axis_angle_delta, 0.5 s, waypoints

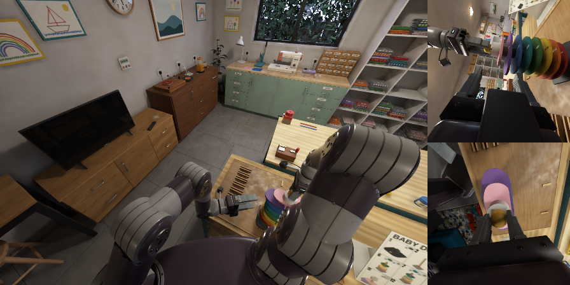R 268 -400 353, 0 1 -100, 80 -60 -1, 35. L 279 -227 300, 1 -100 -1, -1 1 -100, 70. Base. Camera 23 -13 946, 72 -10 -69, -14 -99 0

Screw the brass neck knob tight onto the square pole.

right position: 0.0 -0.1 -0.1; rotation: -0.01 0.02 -1.00 52.1; gripper: 0.0
left position: 0.0 -0.1 0.0; rotation: 0.48 -0.12 0.87 0.3
base: 0.1 0.0 0.0
